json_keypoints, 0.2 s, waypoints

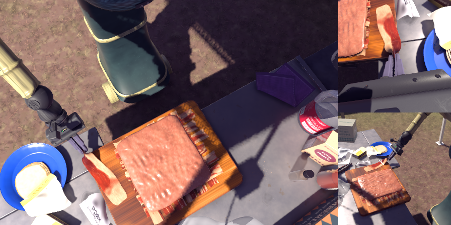R 484 -363 43, 67 7 -73, 10 -100 -1, 4. Camera 757 -184 939, -26 15 -95, 49 87 0
{"arm": {"points": [402.6, -372.1, 131.1, 482.4, -351.2, 43.0, 484.7, -375.1, 42.7]}}

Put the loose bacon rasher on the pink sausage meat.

{"arm": {"points": [425.8, -366.5, 165.1, 506.6, -348.4, 77.6, 508.4, -370.2, 77.4]}}
